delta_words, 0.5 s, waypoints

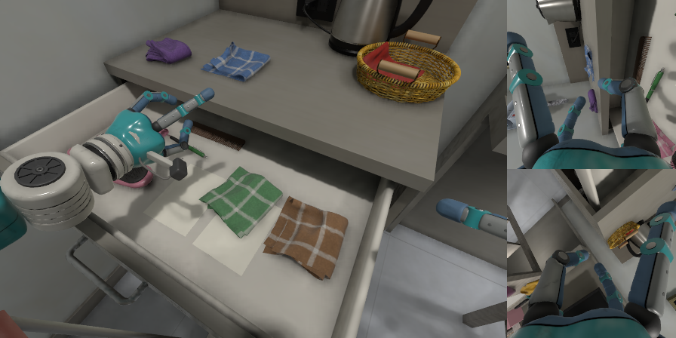R 251 173 83, 24 61 75, 18 -79 58, 16, tips 0 -15 123, 96 0 109, 0 15 123, -96 0 108. L -130 251 349, 45 14 88, 51 77 -38, 30, tips 0 22 123, 96 0 109, 0 -22 123, -96 0 108. Base. Head 31 49. Camera 411, 0 75 66, 100 0 0

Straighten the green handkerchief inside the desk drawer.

R right 0 close 1t500500500i501500499m500500499r500500500 L right 46 down 8 near 33 tipnear 19 cw 22 tipright 17 open 1t500500500i500500500m500501500r500500500 B500500500 E499499
